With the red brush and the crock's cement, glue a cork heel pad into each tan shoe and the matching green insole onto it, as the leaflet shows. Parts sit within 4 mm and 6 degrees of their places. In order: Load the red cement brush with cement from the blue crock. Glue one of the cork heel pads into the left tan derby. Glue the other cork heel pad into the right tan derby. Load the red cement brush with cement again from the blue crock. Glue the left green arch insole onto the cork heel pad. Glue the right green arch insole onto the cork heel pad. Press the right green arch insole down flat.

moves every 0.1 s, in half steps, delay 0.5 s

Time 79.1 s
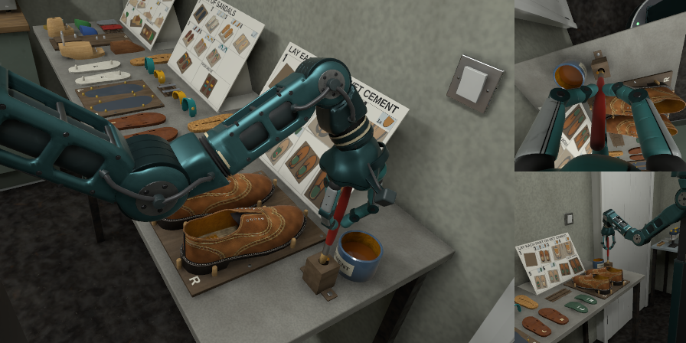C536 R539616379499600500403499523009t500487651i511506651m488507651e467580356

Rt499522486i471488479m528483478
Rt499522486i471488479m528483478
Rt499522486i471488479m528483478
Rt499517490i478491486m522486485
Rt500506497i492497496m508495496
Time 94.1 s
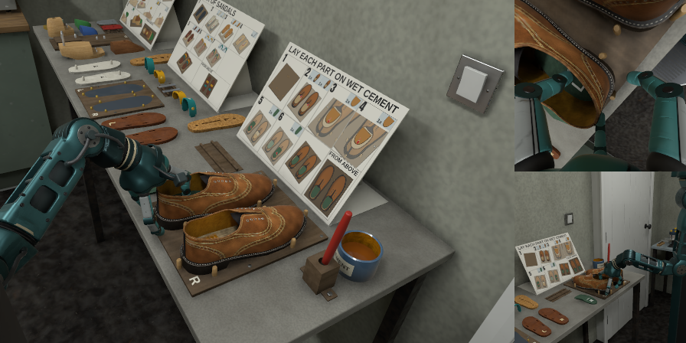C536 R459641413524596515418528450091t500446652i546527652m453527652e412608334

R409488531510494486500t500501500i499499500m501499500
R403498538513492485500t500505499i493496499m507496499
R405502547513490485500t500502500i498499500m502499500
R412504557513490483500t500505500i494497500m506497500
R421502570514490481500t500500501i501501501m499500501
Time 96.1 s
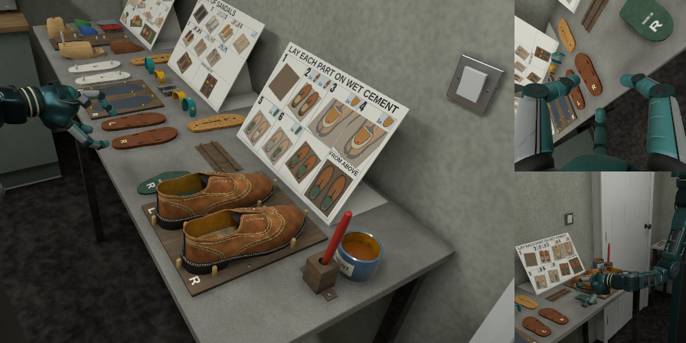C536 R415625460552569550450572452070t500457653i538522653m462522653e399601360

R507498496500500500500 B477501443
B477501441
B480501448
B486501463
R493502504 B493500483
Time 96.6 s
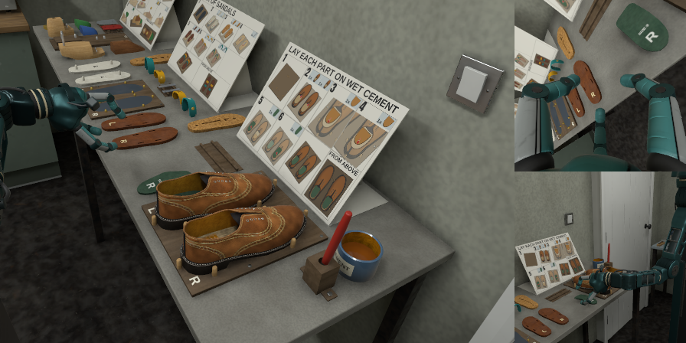C536 R427626456555569546447572455070t500457653i538522653m462522653e404601358

hold
R494502505
hold
hold
hold
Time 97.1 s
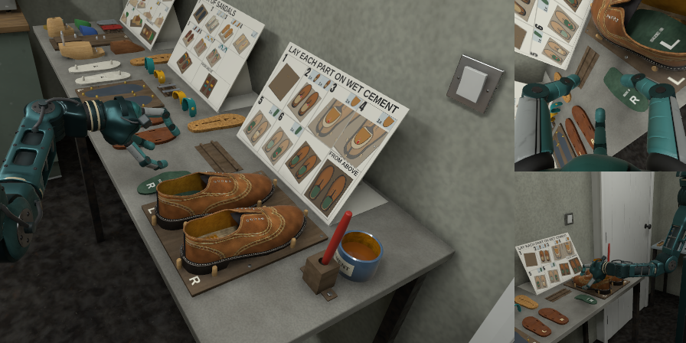C536 R454625444562569537441572464070t500457653i538522653m462522653e415601351

hold
hold
hold
R486504492
R472510483
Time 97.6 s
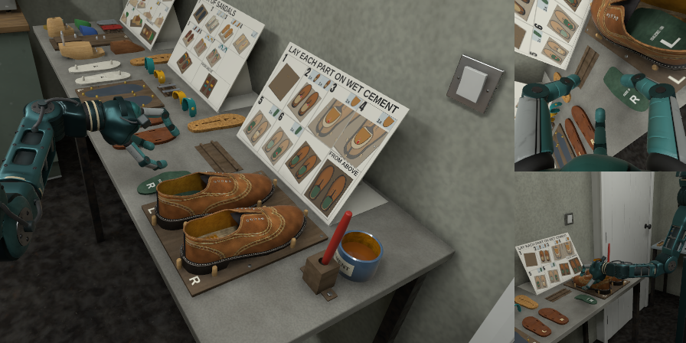C536 R453625445562569537441572464070t500457653i538522653m462522653e415601351

R459522475
R459534477
R487544496500498500500
R520542518
R536530525
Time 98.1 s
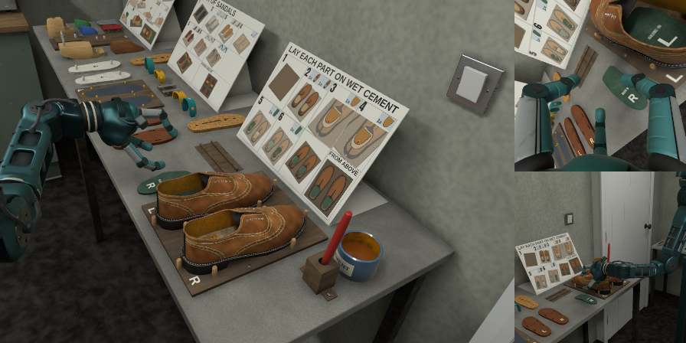C536 R450626443562569537441572464070t500457653i538522653m462522653e414602350

R535518523499500502500
R521506513
hold
hold
hold
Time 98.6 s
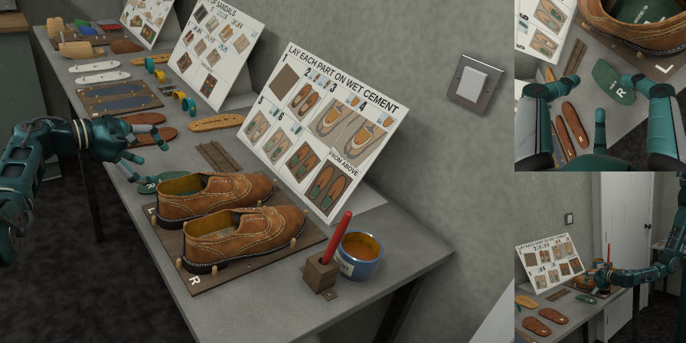C536 R449635443562569538441572464070t500457653i538522653m462522653e414602350

R500508500
R500518500
R498528499
R498534499
R498534499
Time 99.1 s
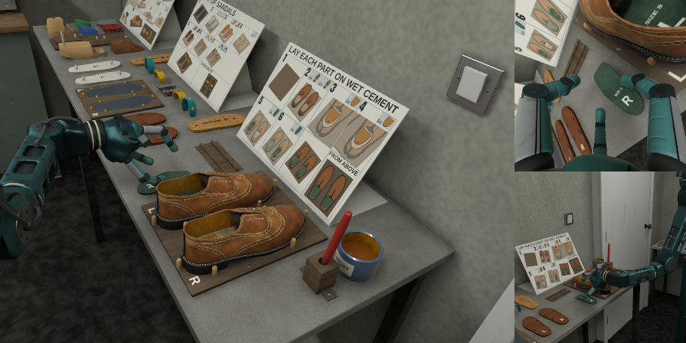C536 R452636445561570538441572464070t500457653i538522653m462522653e414601352

R498530499501502498500
R500522500
R500514500500500500500t500503500i497498500m503498500
R500508500t500505500i495497500m505497500
R498506499t500505500
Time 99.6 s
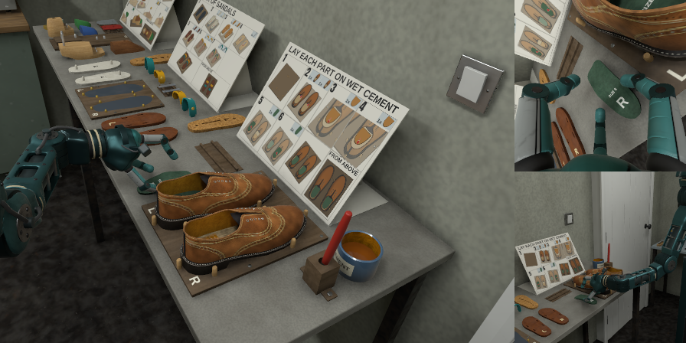C536 R451643445561569538441572464070t500457653i538522653m462522653e414600353

Rt500506500i495497500m504497500
R498504499t500503499i497498499m503498499
Rt500507498i490494497m510494497
Rt500511496i483490494m517490494
Rt500511497i482490494m518490494
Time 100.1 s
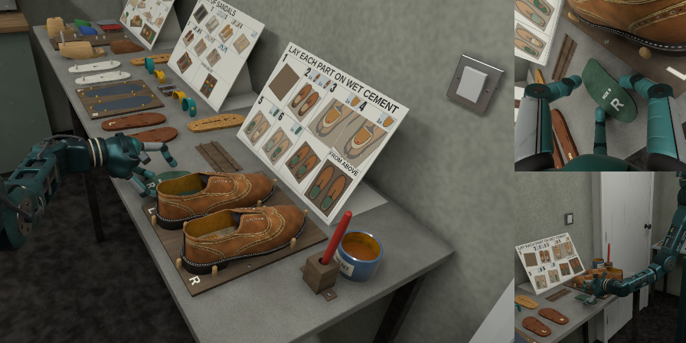C536 R451647445562569538441572464062t500461653i534520653m466520653e414600355

Rt500506498i484490495m516491495
Rt500492503i498499501m502499501
hold
Rm503498501
Ri496498500
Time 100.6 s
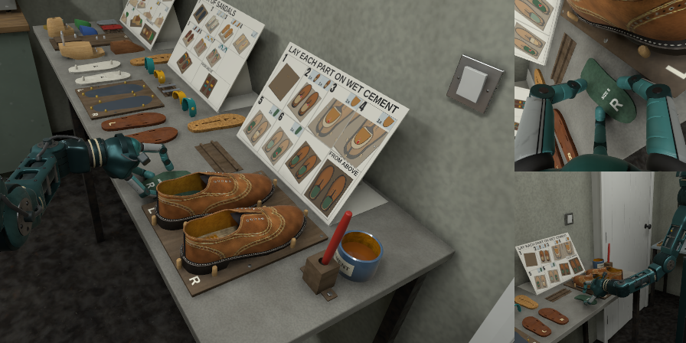C536 R451647445562569538441572464051t500473649i532519652m468519652e414600355

Rm504497499
Ri495497499m505497499
hold
R500498500i494497499m506497499
R500490500
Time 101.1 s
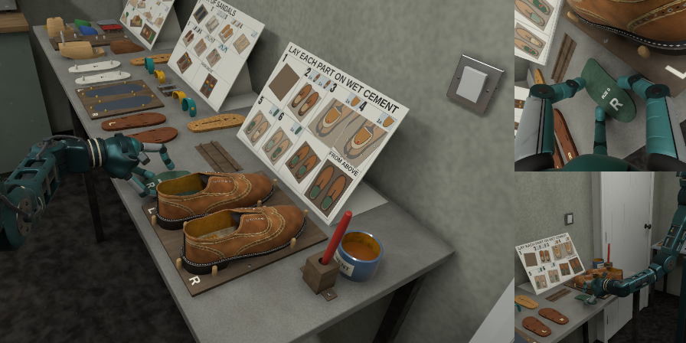C536 R451647445562569538441572464058t500465652i533519653m467519653e414600355

R500472500i493496498m507496498
R502452501
R503430497i492495498m508496498
R505414491499500502500
R507402485497500503500m508495498
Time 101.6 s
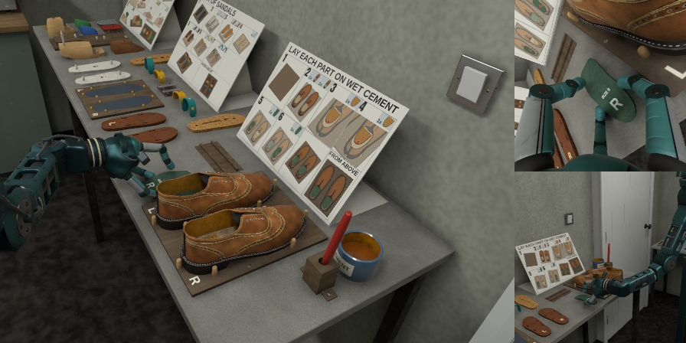C536 R451646445562569537441572464058t500465652i533519653m467519653e414600354

R510398482496500505500i491495497m509495497
R514402475496500507500
R519410466496500507500i490494497m510494497
R526432447493500510500
R535456431489500516500
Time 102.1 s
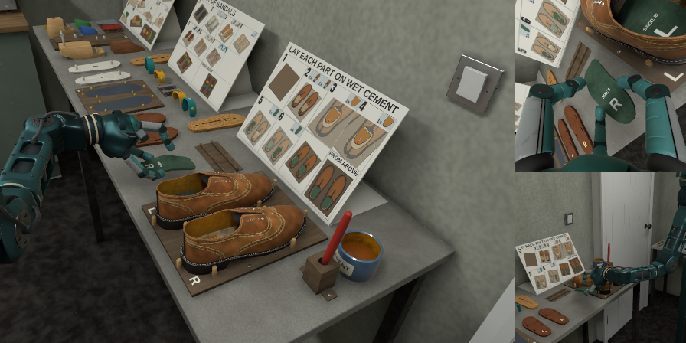C536 R452627443561570537440571463057t500465652i533519653m467519653e415602350

R544478415485500521500i489494497m511494497
R549490406485500523500
R550498402484500525500i488493497m512493497
R550498402484502525500
R550498402484502525500i488493496
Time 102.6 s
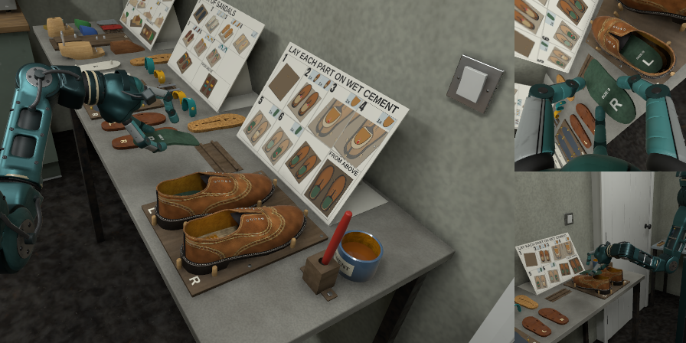C536 R457608432553578533434562459057t500465652i533519653m467519653e417603346

R548500402485500523500i487493496m513493497
R547500407485500523500
R542498416485500521500i487492496
R533498437489500516500m514492496
R520500460493500510500i486492496
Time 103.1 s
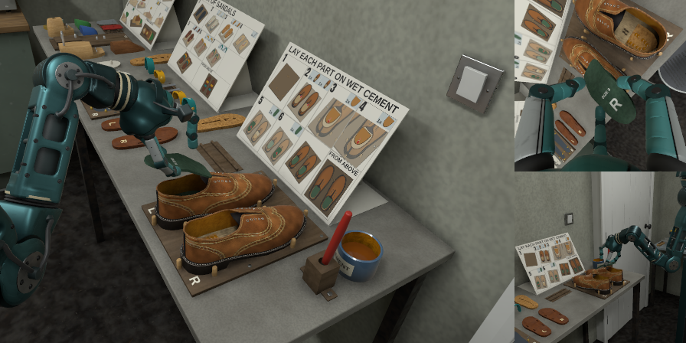C536 R469607406534592521422540452057t500465652i533519653m467519653e424606338

R510500482
Rm515491495
Ri485491496
R500500500
R500502500m516491495
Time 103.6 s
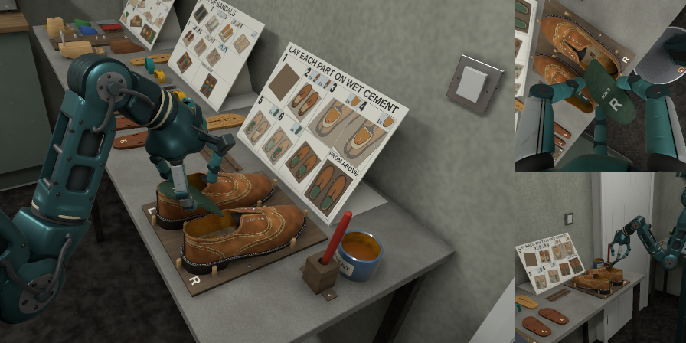C536 R478607386518598512417522449057t500465652i532519653m467519653e430606336

R504510501497498503500i484491495
R507520504496498507500
R511532505493498508500m517490494
R514542508494498507500i483490494
R519544512497498503500
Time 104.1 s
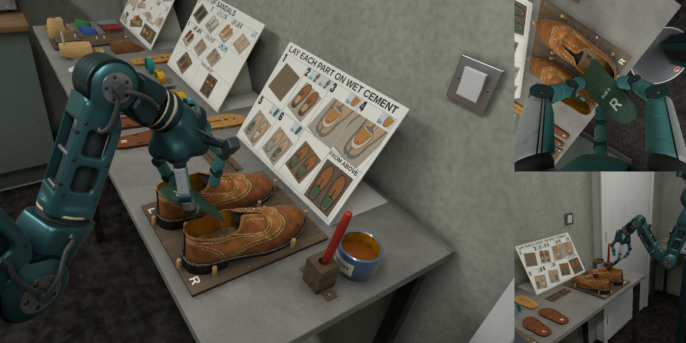C536 R479607386518598511417521449057t500465652i532519653m468519653e431605336

R521540513
R525534514i482490494m518490494
R526532516500500500500
R528532519
R526530518i481489493
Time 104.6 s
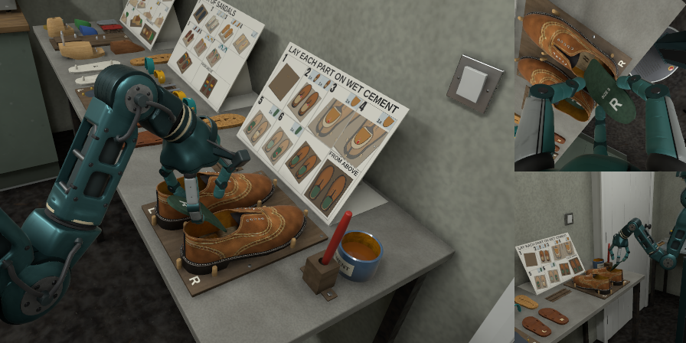C536 R482616388512599507417514446056t500465652i532519653m468519653e431606335

R523526515m519489493
R517520511
R511512505
R507506504
Ri480489493m520489493
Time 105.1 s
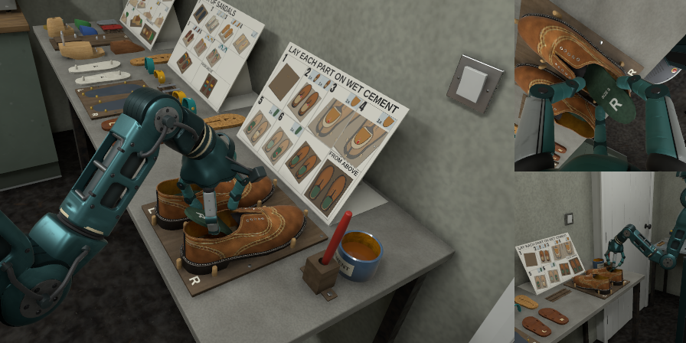C536 R489624392512599507417514446056t500465652i532519653m468519653e433605335

hold
R500500500
Ri479488492m521488492
Rt500496500i482490493m518490493
Rt500491500i487493494m513493494
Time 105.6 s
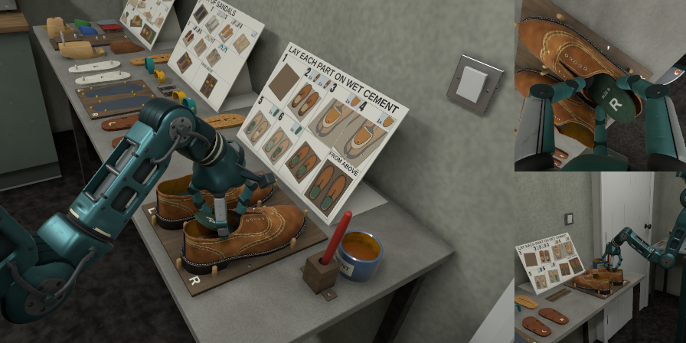C536 R492628394512599507417514446056t500465652i532519653m468519653e433605336

R498498499t500486500i494496496m506496496
Rt500484500i500500498m500500498
R500500500t500489500i502501499m498501499
Ri504503500m496503500
R492498493i506504500m494504500
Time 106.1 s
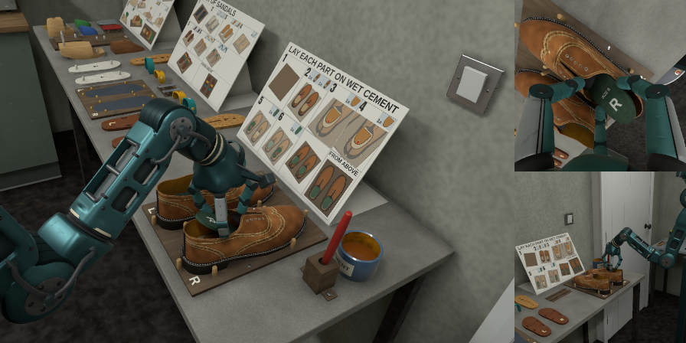C536 R492628394512599507417514446059t500461652i532519652m468519652e433605336

R446498465i509505501m491505501
R403510440502500499500i509505501m491505501
R416560446510502488500i507504501m493504501
R453606469515502477500i505503501m495503501
R481592488511500483500
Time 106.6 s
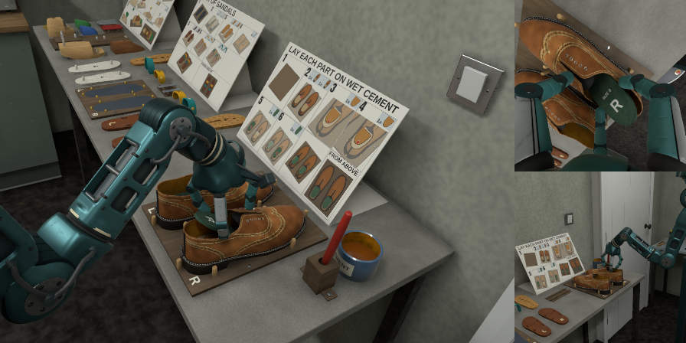C536 R491627393512599507417514446076t500446652i537521651m463521651e433605335

R496548499
hold
hold
R500508500
hold
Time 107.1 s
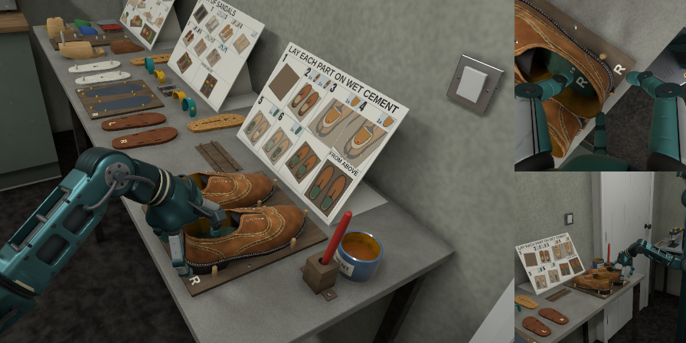C536 R475643383523596514419527448091t500446652i547527653m453527653e415608312

Rt500499501
hold
hold
R501500502
R503492503
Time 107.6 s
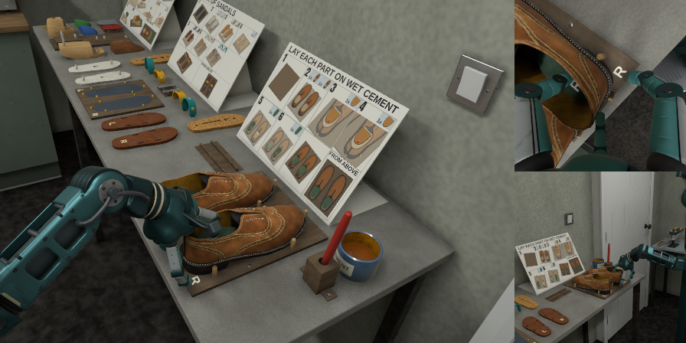C536 R476644384524596516419529449092t500446652i547527653m453527653e414608311

R503470503t500499500
R503446503
R503426503500502500500
R505414506500504500500t500501500
R506410514501510502500
